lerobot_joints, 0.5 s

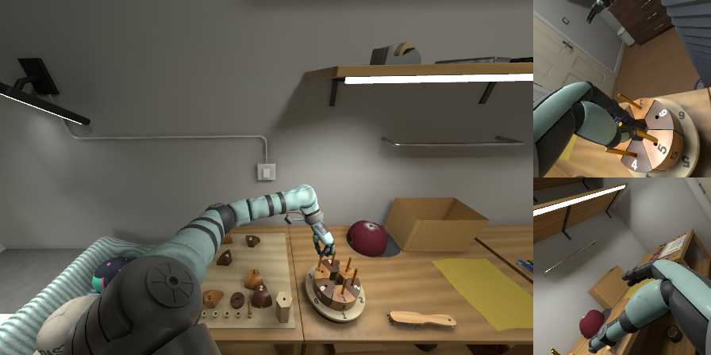R joints -33 25 9 127 120 -29 11, 321 -274 1075, 49 87 -2, 87 -49 6, 81, tips 13 -10 103, 18 89 104, 3 90 105. L joints 46 53 -41 79 131 -92 -44, 477 236 1014, 0 -4 -100, 6 100 -4, 0, tips 12 -31 104, 17 -42 105, 3 -44 105. Torso joints 379. Base. Head 46 28. Camera 66 66 1538, 60 64 -48, 72 -69 -2
{"right_j1.pos": -32.9, "right_j2.pos": 25.0, "right_j3.pos": 9.0, "right_j4.pos": 126.9, "right_j5.pos": 119.5, "right_j6.pos": -28.6, "right_j7.pos": 11.3, "right_grip.pos": 100, "right_thumb_x.pos": 12.6, "right_thumb_y.pos": -10.4, "right_thumb_z.pos": 103.3, "right_index_x.pos": 17.8, "right_index_y.pos": 89.0, "right_index_z.pos": 104.3, "right_middle_x.pos": 3.4, "right_middle_y.pos": 89.7, "right_middle_z.pos": 105.3, "left_j1.pos": 45.6, "left_j2.pos": 53.0, "left_j3.pos": -40.6, "left_j4.pos": 79.2, "left_j5.pos": 131.4, "left_j6.pos": -91.8, "left_j7.pos": -44.4, "left_grip.pos": 0, "left_thumb_x.pos": 12.5, "left_thumb_y.pos": -30.7, "left_thumb_z.pos": 103.7, "left_index_x.pos": 17.4, "left_index_y.pos": -41.9, "left_index_z.pos": 105.3, "left_middle_x.pos": 3.2, "left_middle_y.pos": -44.1, "left_middle_z.pos": 105.1, "t1.pos": 378.6, "forward.pos": 0.0, "left.pos": 0.0, "turn_left.pos": 0.0, "pan.pos": 46.4, "tilt.pos": 28.0}

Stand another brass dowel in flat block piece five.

{"right_j1.pos": -32.8, "right_j2.pos": 24.9, "right_j3.pos": 9.1, "right_j4.pos": 126.8, "right_j5.pos": 119.6, "right_j6.pos": -28.7, "right_j7.pos": 11.3, "right_grip.pos": 100, "right_thumb_x.pos": 12.6, "right_thumb_y.pos": -10.3, "right_thumb_z.pos": 103.3, "right_index_x.pos": 17.8, "right_index_y.pos": 89.0, "right_index_z.pos": 104.3, "right_middle_x.pos": 3.4, "right_middle_y.pos": 89.6, "right_middle_z.pos": 105.3, "left_j1.pos": 47.9, "left_j2.pos": 50.4, "left_j3.pos": -41.1, "left_j4.pos": 75.1, "left_j5.pos": 130.1, "left_j6.pos": -91.7, "left_j7.pos": -44.7, "left_grip.pos": 0, "left_thumb_x.pos": 12.2, "left_thumb_y.pos": -34.6, "left_thumb_z.pos": 102.4, "left_index_x.pos": 17.8, "left_index_y.pos": -39.9, "left_index_z.pos": 105.3, "left_middle_x.pos": 3.5, "left_middle_y.pos": -42.5, "left_middle_z.pos": 104.9, "t1.pos": 378.6, "forward.pos": 0.0, "left.pos": 0.1, "turn_left.pos": 0.0, "pan.pos": 46.3, "tilt.pos": 28.0}
